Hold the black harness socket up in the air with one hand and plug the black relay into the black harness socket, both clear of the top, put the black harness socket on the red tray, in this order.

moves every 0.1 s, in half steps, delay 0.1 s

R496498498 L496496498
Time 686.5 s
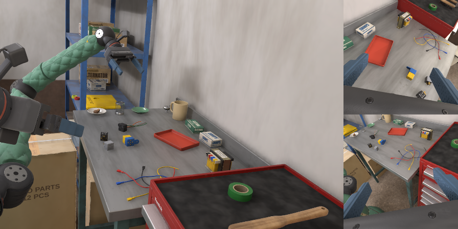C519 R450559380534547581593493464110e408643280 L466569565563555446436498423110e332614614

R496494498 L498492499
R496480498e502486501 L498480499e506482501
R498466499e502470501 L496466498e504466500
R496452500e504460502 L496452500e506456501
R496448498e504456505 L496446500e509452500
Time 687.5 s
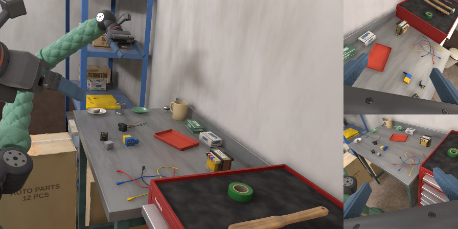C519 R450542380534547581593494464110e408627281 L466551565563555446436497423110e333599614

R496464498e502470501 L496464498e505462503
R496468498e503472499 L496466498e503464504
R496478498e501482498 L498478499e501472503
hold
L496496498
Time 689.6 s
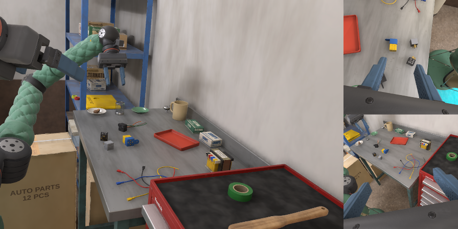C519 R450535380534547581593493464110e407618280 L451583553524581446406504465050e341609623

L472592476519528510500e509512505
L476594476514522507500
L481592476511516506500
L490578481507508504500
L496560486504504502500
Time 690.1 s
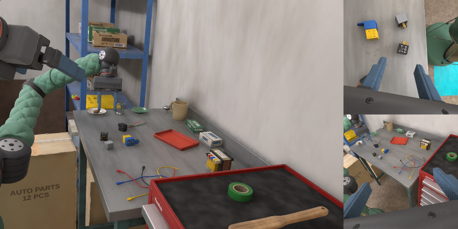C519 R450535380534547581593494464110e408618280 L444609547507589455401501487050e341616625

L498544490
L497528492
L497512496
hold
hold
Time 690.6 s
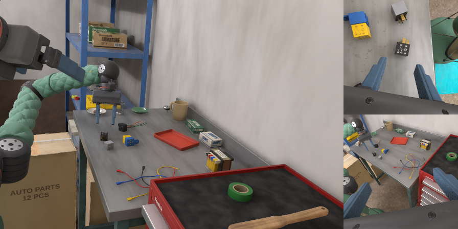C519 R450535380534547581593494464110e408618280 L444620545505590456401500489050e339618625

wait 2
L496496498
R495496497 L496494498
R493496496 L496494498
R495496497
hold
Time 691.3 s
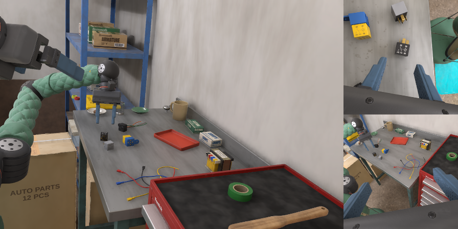C519 R449534380534547581593494464110e407618280 L444620545505590456401500488050e339618625

hold
L498510495
L499524488
L499534484
L499538481
L500534482
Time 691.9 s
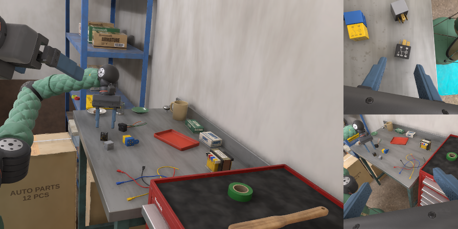C519 R449534380534547581593494464110e407618280 L444625543505590456401500488050e338619625

L499528484
L499518488
L499510493
L497504496
hold
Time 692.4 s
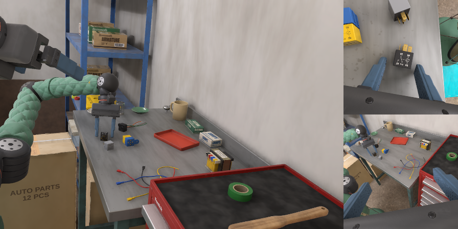C519 R449534380534547581593494464110e407618280 L445632539505590456401500488050e338620625

hold
L498496499500500500460
L498496499500500500460
L498496499500500500460
L498498499500500500467
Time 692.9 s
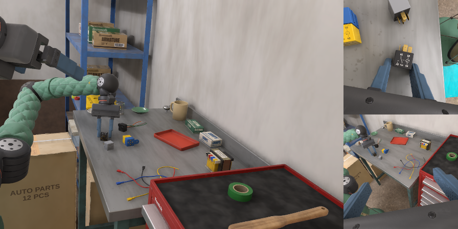C519 R449534380534547581593494464110e407618280 L445632539505590456401500488027e338620625

hold
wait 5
R500506509499504502460 L499482497500492500500
R502516522496508503460 L500466496500486500500
R506524532495510504460 L503450495500480500500
R510532541494514506460 L506442492500476500500
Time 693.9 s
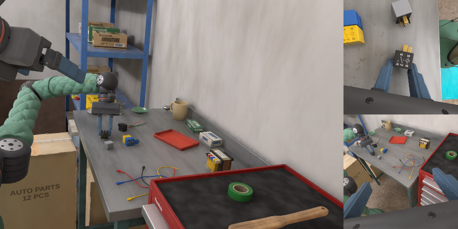C519 R450536382536549580592494462097e407617280 L445629539507590457401500483027e338618624

R514538550494516508474 L512444486500470500500
R516542556493518510500 L518454483500466500500
R517546559493520510500 L525472479499464497500
R514546559491520509500 L529488475499464497500
R514546559491520509500 L532494474498464499500
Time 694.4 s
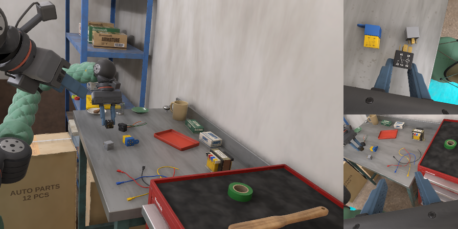C519 R455547396543557570585499448050e409613282 L450617535519590461410500456027e339607622

R515546558493520510500 L532496474500464500500
R515546558493518510500 L532498474501464498500
R513544557493518510500 L532498474499466497500
R515544558493520510500 L532498474498466499500e532452487
R514544559491520509500 L532496474498464499500e548466496
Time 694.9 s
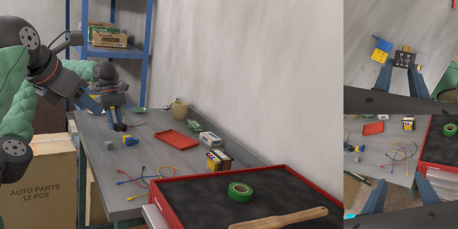C519 R461561413549566557575502434050e413606289 L459617528531590470430500428027e341591617

R514546559491520509500 L532496474499464497500e541454487
R514546559491520509500 L532496474501464498500e535434476
R514544555493520510500 L529496475500464500500e545444479
R513544557493520510500 L529498475500464500500e557458487
R514546559493520510500 L531498476498464499500e553452481
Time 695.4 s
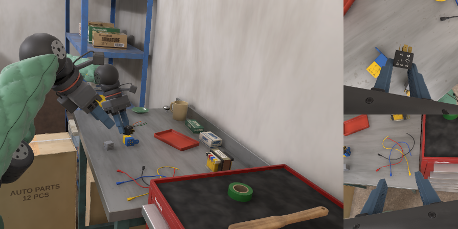C519 R466574429552575542560503420050e420597300 L468617521540590482459500409027e351577612

R512544558492518507500 L530496477498464499500e555450477
R510542557492518507500 L529496475501464498500e565458480
R510542553493518510500 L529498475501466498500e572466484
R510536546494516508500 L530498477500466500500e571466481
R507526538495512504500 L528496476500464500500e562452467
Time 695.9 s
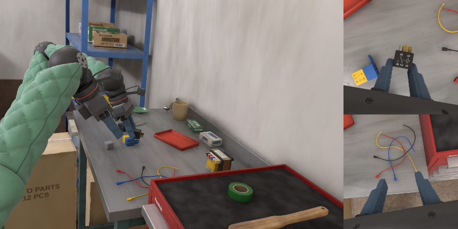C519 R470587445550582526545501411050e428589316 L477617514544590497492501400027e365566607

R503516524496508503500 L526502476498464499500e563452463
R500510513498506504500 L525514475499466497500e569462468
R498504508 L525534479501468498500e577476475
L520550483500470500500e584496486
L513550489500476500500e569498489
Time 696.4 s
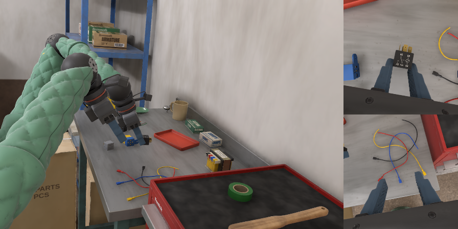C519 R472592452549585520538500407050e431586323 L485621508543590512525501403027e381555598

L508544493500482500500
L501528494
L497516496500496500500
L498506499
hold
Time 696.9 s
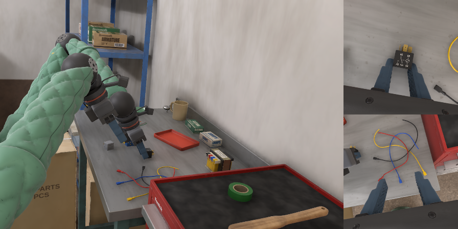C519 R472592452549585520538500407050e431586323 L488632506540590517538501408027e391553595

L498498499
hold
L498498499500500500527
hold
hold
hold
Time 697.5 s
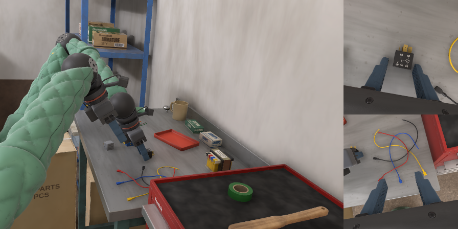C519 R472592452549585520538500407050e431586323 L488632506540590518539501408053e391553594

L496494498
L495480497
L492460498
L488440496
L485426499499500502500
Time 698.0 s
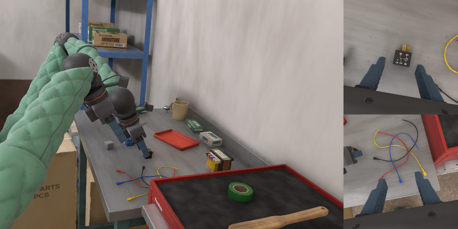C519 R472592452549585520538500407050e431586323 L487627506540590517539500408054e390553594

L478416516494496506500
R497498501 L471418537489490512500
R498500517 L469442558484486517500
R500504534 L470468574482482522500
R503510554 L470484582480482525500
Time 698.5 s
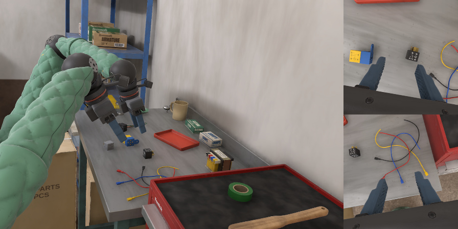C519 R472593454549585520538500407050e431586325 L481609515530595512546496411054e379557600

R503512567 L471488580480482525500
R503514581 L470488579481480524500
R503514588 L471488577481480524500
R504518595 L471486577482482526500
R506522596501498498500 L472486578482482526500
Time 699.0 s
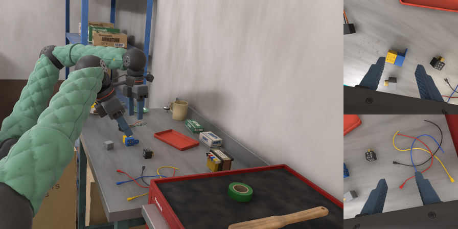C519 R475597476549585520538500407050e438584342 L474606537506600495562492422054e368570610

R507530594 L472488578481480524500
R508538588 L471488577481480524500
R511550574 L470492574481482524500
R512560558 L471502573482482525500
R513562536 L470524566483484523500
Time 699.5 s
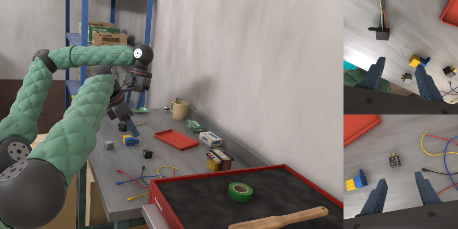C519 R478609499549585520538500408050e444585363 L467604559486596476576495435054e359576612

R511554517 L472544553484486521500
R507538504 L480554525491492513500
R502524501 L486554504497496505500
R500510500 L489542494
L494526494
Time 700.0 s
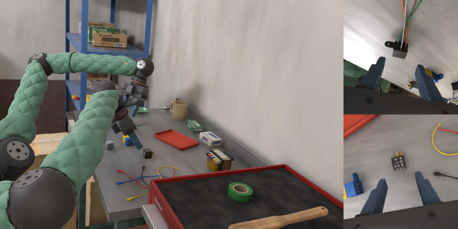C519 R481621503549585521539500408050e447591367 L462617568475590465582500443054e353581614

L497512496
hold
hold
hold
R504508502 L492506494501498498500
R513522505498498499500 L488518489
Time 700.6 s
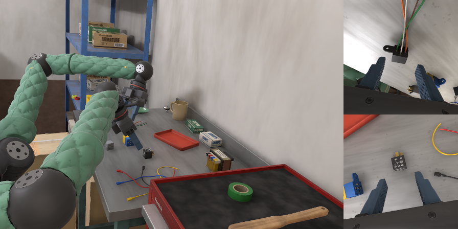C519 R481621503549585521539500408050e447591367 L462620568476591465582500443054e352581615

R519532508 L485528485500498500500
R519534510500498500500 L484534483500498500500
R518530509 L488532485
R513524505 L490524488
R508516502 L493516492
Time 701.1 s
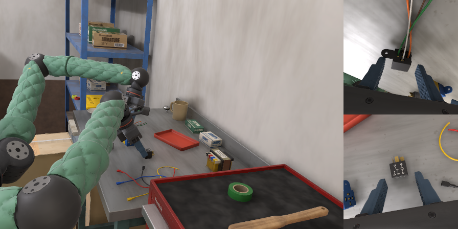C519 R486629506549585521540499408050e449596369 L459628564477591465583500444054e349582614

R504508500 L494508494
R502502501 L496502495
hold
hold
R496496498500500500460 L497496501500500500460
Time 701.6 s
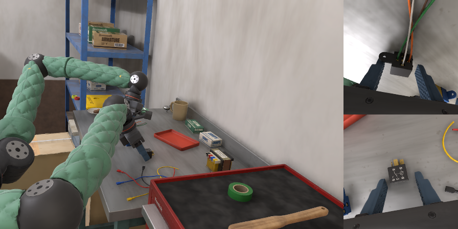C519 R488632506549585521540499408050e450597370 L458631563477591465583500444054e348583615

R496496498500500500460 L497496501500500500460
R498496499500500500460 L498496499500500500460
R498496499500500500469 L498496499500500500460
L498498499501500498490
L498498499501500498490
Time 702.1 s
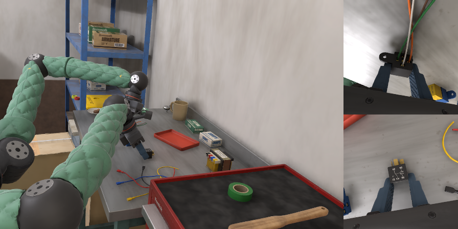C519 R488632506548585521540500408027e450597370 L458631563477591465583500444031e349583615

L496496498500500500490
hold
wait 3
R498480499 L498480499e511506506
R496458498 L498458499
R496436498 L498438499
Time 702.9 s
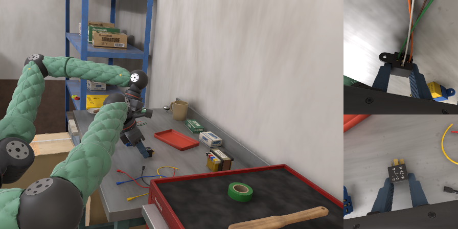C519 R488629506548585521540500408027e450597370 L458629563477591465583500444031e348583615

R497422496500496500500 L499422493500498500500
R496412491500484500500 L508410481500494500500
R496416486501472498500e500502487 L518408466500492500500
R498434483501466498500e506516480 L532414449500488500500
R496458482500464500500 L542430434498484499500
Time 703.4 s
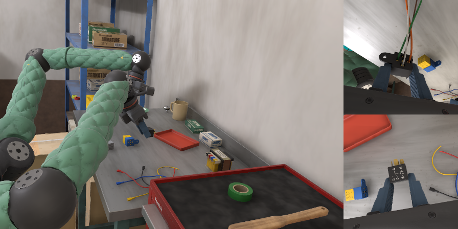C519 R488609504545585528553499415027e447591368 L461607558479591465586500448031e351575611

R493466483500462500500 L548448421498480499500
R493466483502462501500 L551462416498478499500
R494466481502462501500 L553468413498476499500e574476489
R494468481500464500500 L553470413498476499500e581496500
R493468483500464500500 L553472417497478501500e572478484
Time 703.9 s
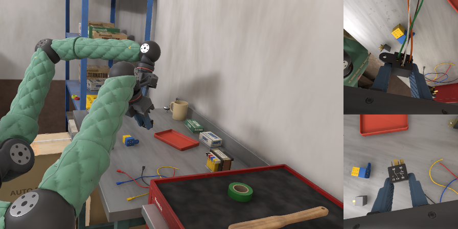C519 R487600499532585542579500439027e449597361 L475595536486591461594500466031e365563605

R492466480500462500500 L553472417498478499500e574476480
R492464477500462500500 L544474426498480499500e570492492
R492468485500464500500 L534480444498484499500e555490490
R495470497500466500500 L522486462498490499500
R495470509500468500500 L514488473498494499500
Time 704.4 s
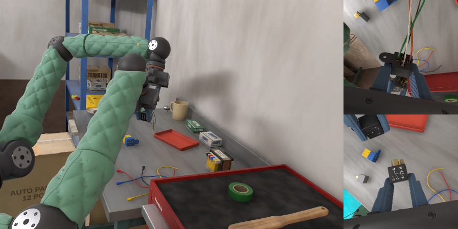C519 R486592495516585550596500471027e450602359 L487589517493591459599500483031e380558600

R499480527500478500500 L505492487
R501490541500490500500 L500496496501498498500
R502494535500496500500
R499494520 L496496498500500500500
R499496506
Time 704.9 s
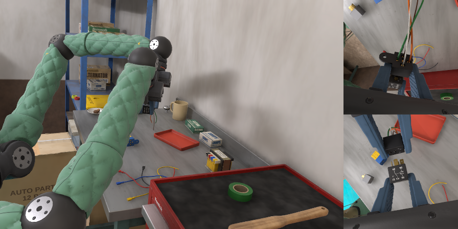C519 R487589503508585552599500485027e451602368 L489588514494591459599500485031e382555598

hold
hold
hold
hold
hold
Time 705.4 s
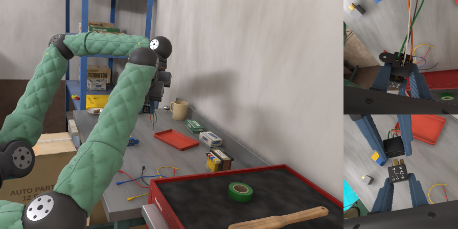C519 R487589503508585552599500485027e451602369 L489588514494591458599500485031e382555598

hold
R496496498
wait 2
R499498506501500498500
R502498513
R501498512
R499496506
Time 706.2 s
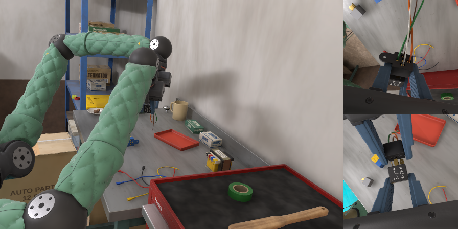C519 R487589505508585552599500485027e452602370 L489588514494591458599500485031e382555598

R498496504
R498496504
R497498505 L496496498
R497496505
L496496495
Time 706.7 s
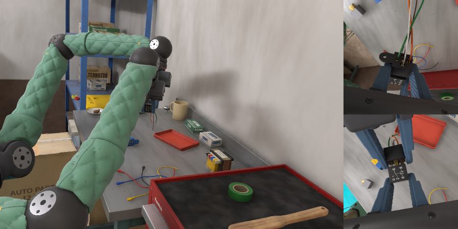C519 R488589506508585552599500485027e452602372 L489588514494591459599500485031e382555598

hold
R497498501
L497498496
R498498504503500499500
R498498508 L497498492497500501500
R498498512503500499500 L495498488496500500500
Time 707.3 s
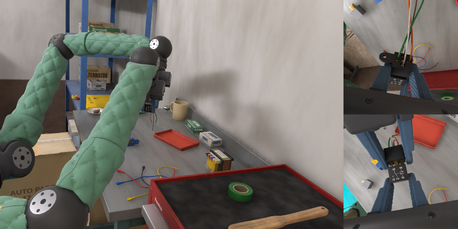C519 R488589507508585552599500485027e452602372 L489588514494591459599500485031e382555598

R498498517 L493498487
R497498519504500500500 L494498486
R498498517505498498500 L495498484496502500500
R499500515505496498500 L493500483496504500500
R498500517504500500500 L494500486496500500500
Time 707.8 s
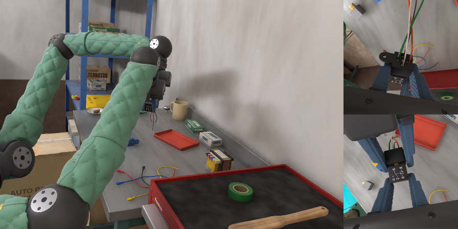C519 R488588508508585552599499485027e452601373 L489588514494591459599500485031e382555598

R496500516504506500500 L494500486495496502500
R496500516504502500500 L492500485495500502500
R499500515505496498500 L493500483496504500500
R499500515505498498500 L495500484496500500500
R496500516504504500500 L492500485497496501500
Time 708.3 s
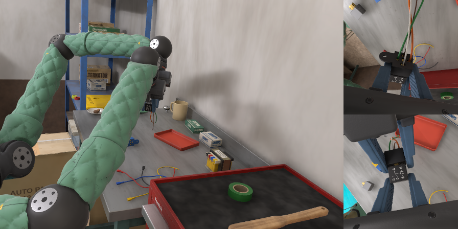C519 R488588508508585553599500485027e452602373 L489588514494591458599500485031e382555598

R496498516503502499500 L492500485497500501500
R499498515503496499500 L492498485496506500500
R498502517504498500500 L494500486495502502500
R496502516505504498500 L494502486495496502500
R497500514505502498500 L493500483496500500500
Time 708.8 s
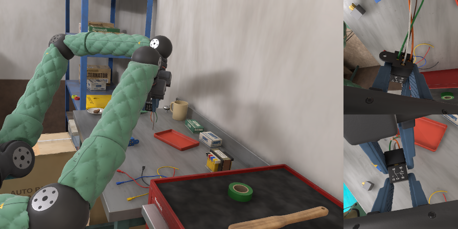C519 R488588509508585552599500486027e452601374 L489588514494591458599500485031e382555598

R497498514503496499500 L491498484496504500500
R498500517503500499500 L494500486496502500500
R498500517505504498500 L494500486496496500500
R497500514505500498500 L493500483496500500500
R497500514504496500500 L491500482497506501500
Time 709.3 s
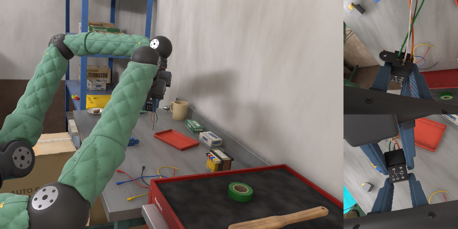C519 R488588509509585552599499484027e451601374 L489588514495591458599500486031e382555598

R498500517504498500500 L492500485496502503500
R496500516504504500500 L494500486495498502500
L492500485
R495500513504500497500
R497500510 L495500488498500499500
